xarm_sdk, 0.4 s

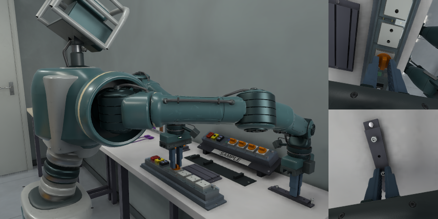R 565 -399 877, 0 0 -100, 100 0 0, 8. L 335 -78 919, 1 0 -100, -100 0 -1, 18. Base. Camera -203 -780 1288, 56 81 -18, 82 -57 -1
right.set_servo_cartesian([564.9, -398.6, 876.6, -179.9, -0.1, 89.7])
right.set_gripper_position(60)
left.set_servo_cartesian([335.2, -77.9, 918.9, -179.6, 0.0, -89.9])
left.set_gripper_position(136)
base.move(0.0, 0.0, 0.0)

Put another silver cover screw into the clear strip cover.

right.set_servo_cartesian([550.8, -390.1, 934.1, -179.9, -0.1, 89.7])
right.set_gripper_position(0)
left.set_servo_cartesian([345.1, -67.2, 954.5, -179.6, 0.1, -89.9])
